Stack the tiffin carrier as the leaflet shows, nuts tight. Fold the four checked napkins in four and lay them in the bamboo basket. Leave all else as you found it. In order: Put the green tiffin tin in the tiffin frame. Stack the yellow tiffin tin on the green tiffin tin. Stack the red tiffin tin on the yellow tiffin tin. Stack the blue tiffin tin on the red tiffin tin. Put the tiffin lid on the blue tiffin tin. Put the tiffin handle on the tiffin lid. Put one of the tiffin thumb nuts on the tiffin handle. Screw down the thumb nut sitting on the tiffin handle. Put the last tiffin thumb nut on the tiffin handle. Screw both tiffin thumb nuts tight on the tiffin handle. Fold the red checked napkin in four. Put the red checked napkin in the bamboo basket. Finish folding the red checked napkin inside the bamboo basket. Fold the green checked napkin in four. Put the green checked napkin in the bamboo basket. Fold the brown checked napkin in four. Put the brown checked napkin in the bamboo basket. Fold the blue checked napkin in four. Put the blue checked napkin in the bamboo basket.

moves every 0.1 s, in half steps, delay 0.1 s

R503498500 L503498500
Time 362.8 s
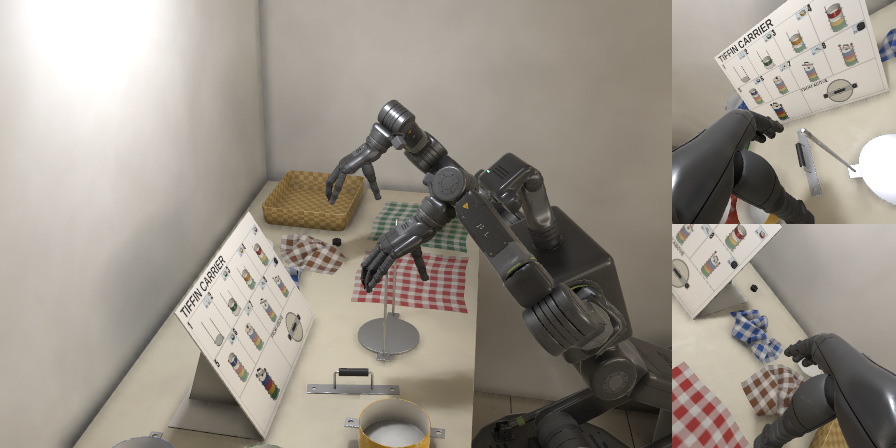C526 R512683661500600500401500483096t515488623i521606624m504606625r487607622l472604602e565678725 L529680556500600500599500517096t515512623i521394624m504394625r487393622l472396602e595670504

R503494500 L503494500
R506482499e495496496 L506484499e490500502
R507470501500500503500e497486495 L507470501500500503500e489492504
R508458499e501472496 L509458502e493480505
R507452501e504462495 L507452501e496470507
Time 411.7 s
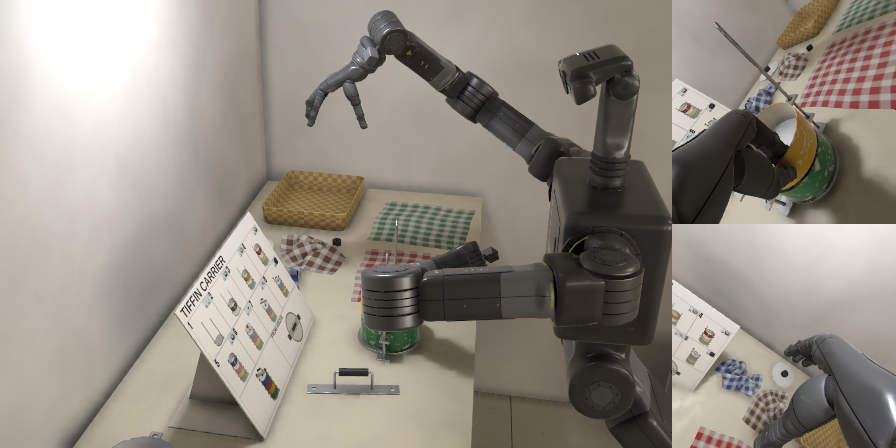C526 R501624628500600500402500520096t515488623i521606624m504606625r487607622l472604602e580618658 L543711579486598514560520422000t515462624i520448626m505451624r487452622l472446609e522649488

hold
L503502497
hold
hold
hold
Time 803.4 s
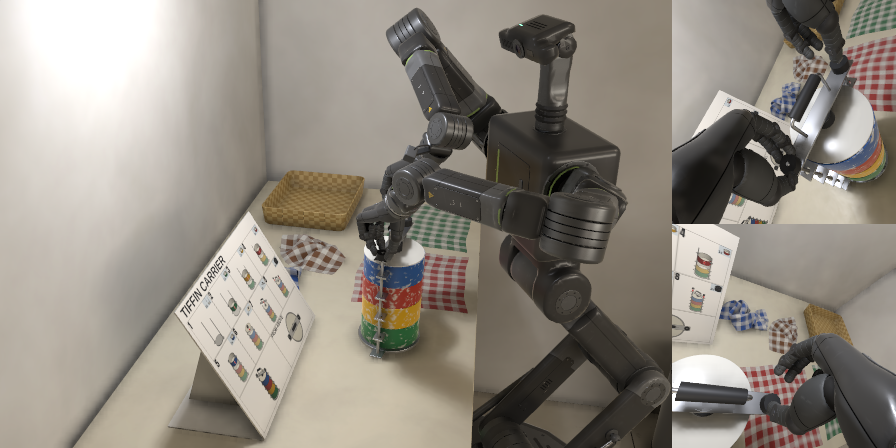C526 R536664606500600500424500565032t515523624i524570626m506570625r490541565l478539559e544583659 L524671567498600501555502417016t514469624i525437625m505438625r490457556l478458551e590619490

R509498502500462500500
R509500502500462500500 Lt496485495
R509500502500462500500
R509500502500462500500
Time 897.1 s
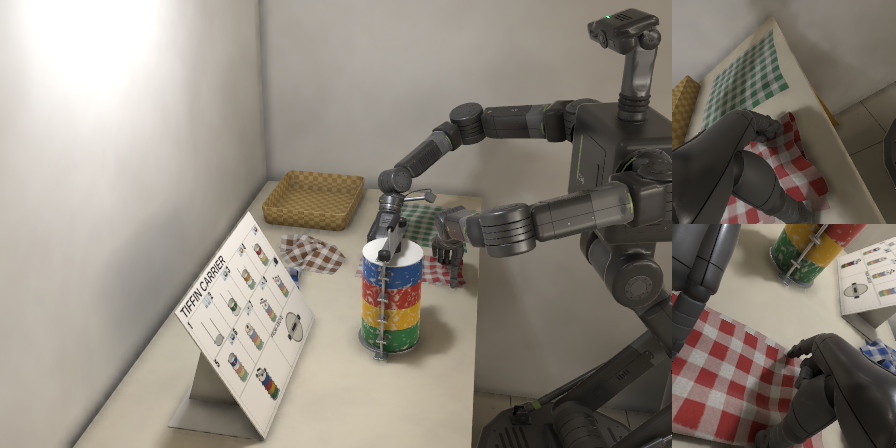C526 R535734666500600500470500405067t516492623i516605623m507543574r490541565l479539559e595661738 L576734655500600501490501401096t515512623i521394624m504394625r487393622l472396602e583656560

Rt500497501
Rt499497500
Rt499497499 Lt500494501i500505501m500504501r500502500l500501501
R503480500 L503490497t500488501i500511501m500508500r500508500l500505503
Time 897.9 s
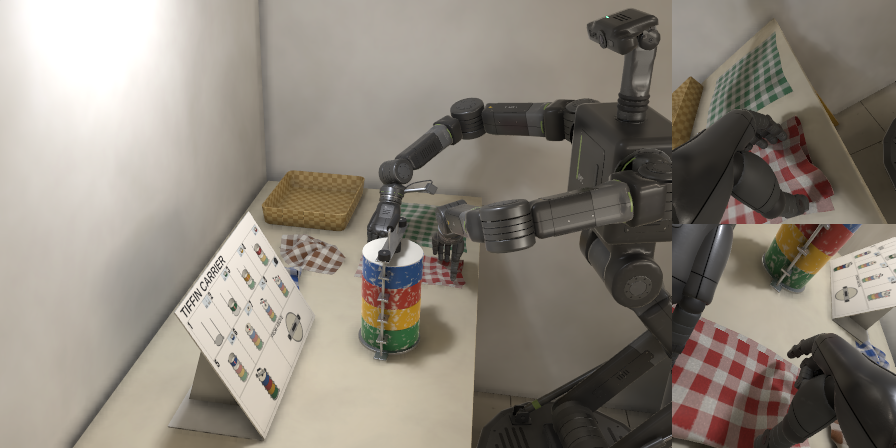C526 R536726667500600499464499407071t515488623i516605623m507543574r490541565l479539559e596655740 L576728655500600501491501400070t515494624i521412625m504408625r488406621l472405607e583651559

R512458495501536498500 L510440485500486500500t500496500i500504500m500505500r500506500l501508502
R518466494501538498500 L513446475500484500500i500501500m499500500r500505500
R519470492500538500500 L517448470500484500500t500489500i500506500m500501500
R523474491500538500500 L520452462500484500500t500498500i500501500m500501500
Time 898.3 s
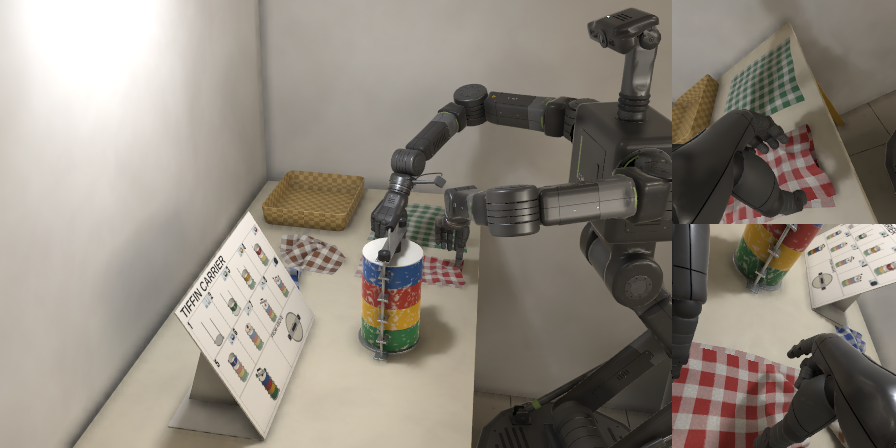C526 R538719666500600500442500418071t515488623i516605623m507543574r490541565l479539559e598647744 L578717651500600501501501400060t515489624i521416625m504413625r488414621l473413609e584641554

R524478489501538498500 L524452455500484500500t500501500m500503500
R523480491501538498500e505484504 L525452451500484500500t500505500e521456450
R522484492500540500500e502492501 L527452448498484499500
R519486492500540500500 L526454446498484499500i500499500
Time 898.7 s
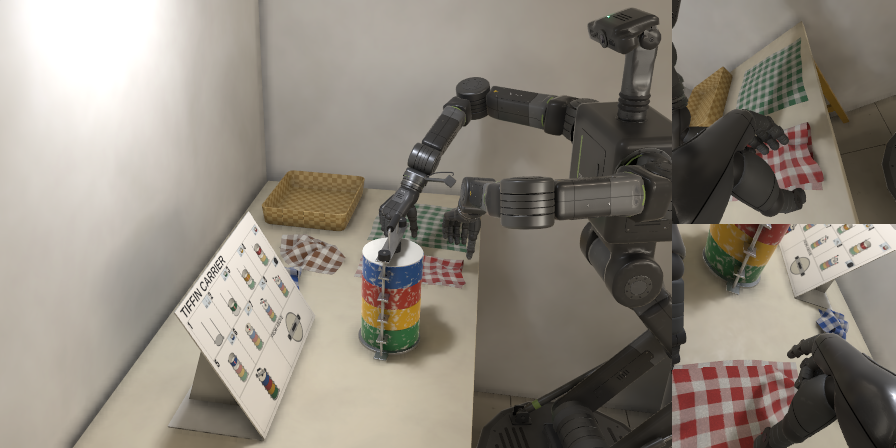C526 R542715664500600500423500436071t515488623i516605623m507543574r490541565l479539559e599644745 L582708642500600501512501401059t515490624i521416625m504416625r488415621l473413609e589633544

R516490493500540500500 L526454446498484499500
R514492493500538500500 L522452448500484500500
R514490493500538500500 L518452450500484500500
R514492496500538500500 L515452453500484500500
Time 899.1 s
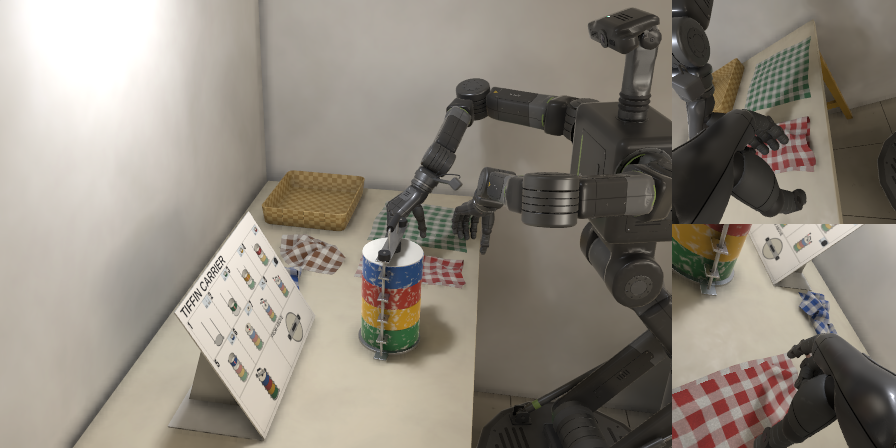C526 R545714663500600500409500458071t515488623i516605623m507543574r490541565l479539559e598646744 L586699632500600501523501403059t515490624i521416625m504416625r488415621l473413609e596628533

R512492495500538500500 L513450456498484499500
R512494495500538500500e484500482 L510448459498484499500
R512492495500538500500 L509448458500484500500
R512494495500538500500 L507450459500486500500e546470463
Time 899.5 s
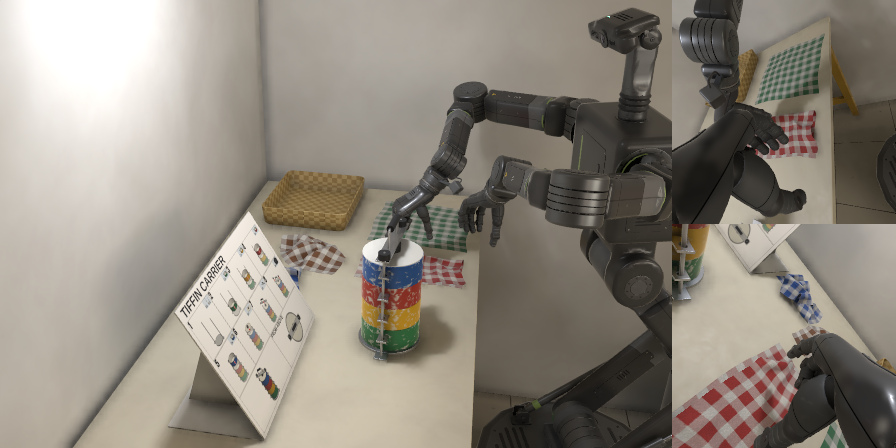C526 R547713662500600500401500483071t515488623i516605623m507543574r490541565l479539559e596646741 L588689624500600500534500406060t515490624i521416625m504416625r488415621l473413609e604623524

R512494495501538498500 L507448459500486500500e548472464
R511496496501540498500 L506446461497484500500e546478463
R511496496500538500500 L506448461498484499500e546486466
R508498496500532500500 L504456467500488500500
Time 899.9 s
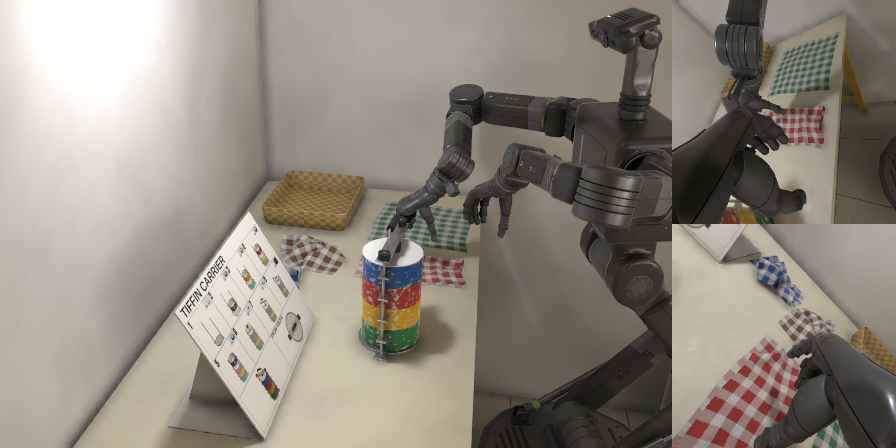C526 R549712662500600500400500509071t515488623i516605623m507543574r490541565l479539559e592647735 L589679616500600500544500410060t515490624i521416625m504416625r488415621l473413609e614619517

R505496497502522501500 L505466475500492500500
R503498500502514501500 L503480487
R502498501500506500500
L502498501500498500500
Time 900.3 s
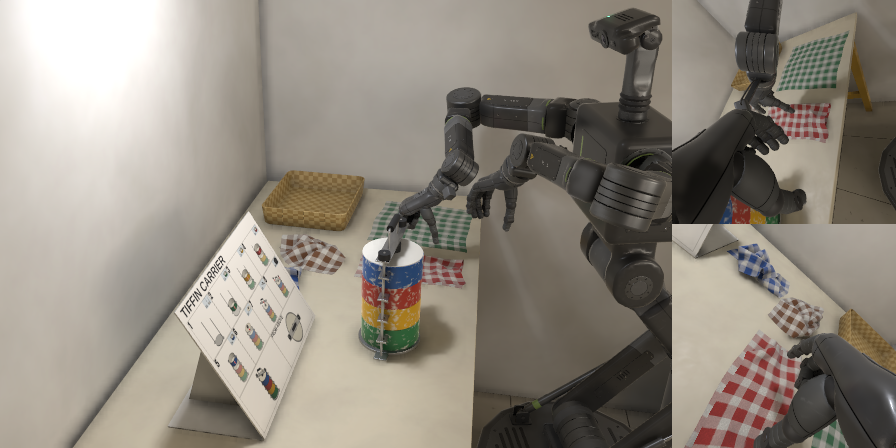C526 R550712661500600500402500521071t515488623i516605623m507543574r490541565l479539559e590648732 L589675612500600500547500412060t515490624i521416625m504416625r488415621l473413609e618618515

hold
hold
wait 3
R503500503
hold
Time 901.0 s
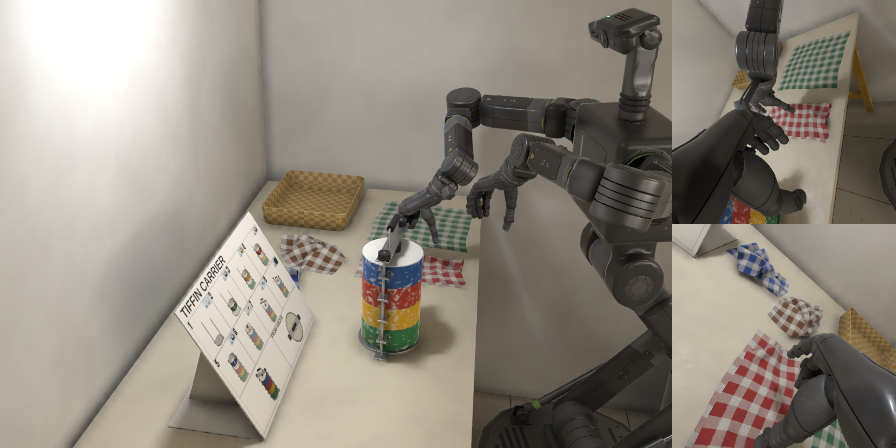C526 R550712661500600500402500520071t515488623i516605623m507543574r490541565l479539559e590648733 L589675612500600500548500412060t515490624i521416625m504416625r488415621l473413609e618618515

hold
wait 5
Rm499500503r500499501
Ri502500500m499501518r501496510l501499504
Ri504500501m498519541r499504535l501499523
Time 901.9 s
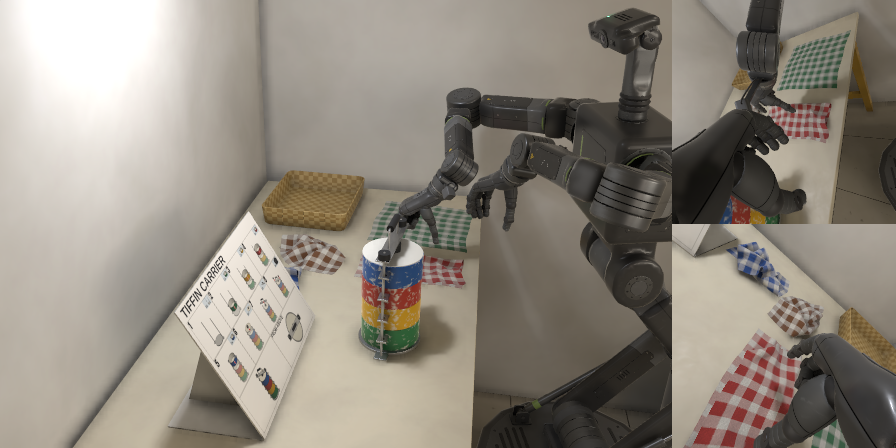C526 R550712661500600500402500520071t515488623i516605623m506543575r490540566l479539559e590648733 L589675612500600500548500412060t515490624i521416625m504416625r488415621l473413609e618618515

Ri505501500m498550546r497538554l497520545
Rm499560532r495564545l493556542
Ri502500500m500546511r496556523l492564520
Rm500520500r501535502l494547498
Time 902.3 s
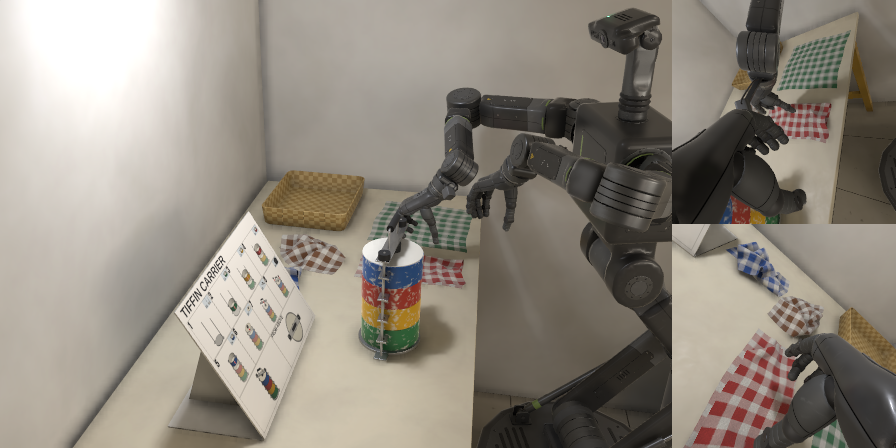C526 R550712661500600500402500520096t515488623i521606624m504594626r485583624l474573611e590648733 L589675612500600500548500412060t515490624i521416625m504416625r488415621l473413609e618618515

Rm500507499r502514497l500515494
Rm500502500l500506496
hold
Rl500502499
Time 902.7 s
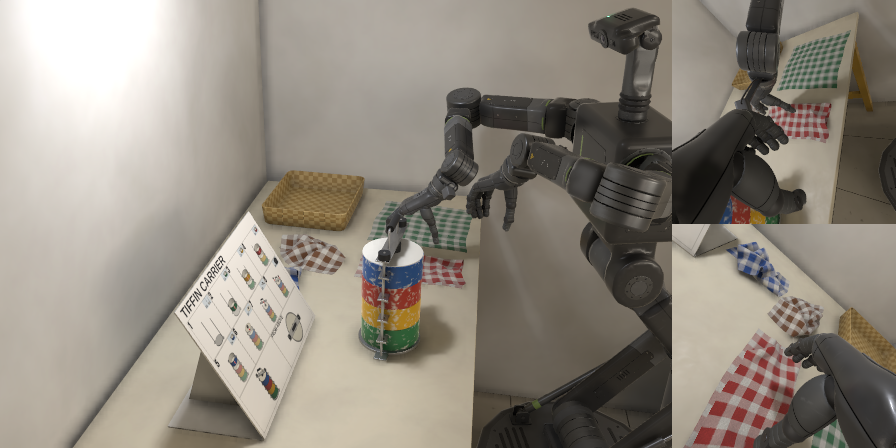C526 R550712661500600500402500520096t515488623i521606624m504606625r487606622l472602603e590648733 L589675612500600500548500412060t515490624i521416625m504416625r488415621l473413609e618618515

Rr500501500l501500501
hold
Rl500501500
hold
